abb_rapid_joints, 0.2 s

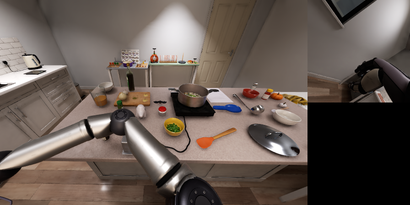R joints 103 13 83 86 -40 -26 -45, 453 243 1093, 5 49 -87, -4 87 49, 27, tips 13 19 105, 18 59 105, 3 59 105, -11 60 102. Torso joints 777. Base. Head -51 35. Camera 106 -70 1467, 51 -64 -58, -78 -63 0
MoveAbsJ [103.3,13.2,82.8,86.3,-39.7,-26.3,-45.3], vmax, fine, tool0;
g_MoveTo 27.3;
Set_thumb [12.8,19.3,104.8];
Set_index [18.0,59.2,104.9];
Set_middle [3.4,59.2,105.4];
Set_ring [-10.7,59.6,102.1];
Set_torso [777.0];
Set_base [0.0,0.0,0.0];
Set_head [-51.3,35.4];

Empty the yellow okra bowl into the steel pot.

MoveAbsJ [103.3,13.3,82.8,86.3,-39.7,-26.2,-45.3], vmax, fine, tool0;
Set_thumb [13.0,19.3,104.9];
Set_index [17.5,59.8,104.9];
Set_middle [3.3,59.3,105.3];
Set_ring [-10.5,59.3,102.0];
Set_base [0.0,-0.1,0.0];
